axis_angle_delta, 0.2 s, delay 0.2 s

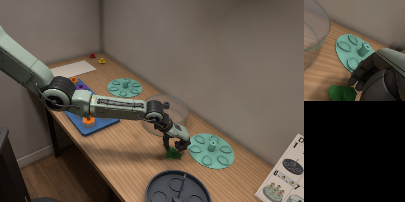R -16 -734 55, 0 0 -100, 2 -100 0, 34, tips 19 30 148, 30 83 150, 8 83 150, -14 49 80. Base. Camera -680 -408 812, 78 -23 -58, -21 -97 10

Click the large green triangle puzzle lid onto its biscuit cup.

position: 0.1 -0.2 -1.9; rotation: -0.66 0.53 0.53 0.1; gripper: 2.5; thumb: 0.0 0.4 0.0; index: 0.0 -0.5 0.0; middle: 0.0 -0.5 0.0; ring: 0.0 0.0 0.0
base: 0.0 0.0 0.0
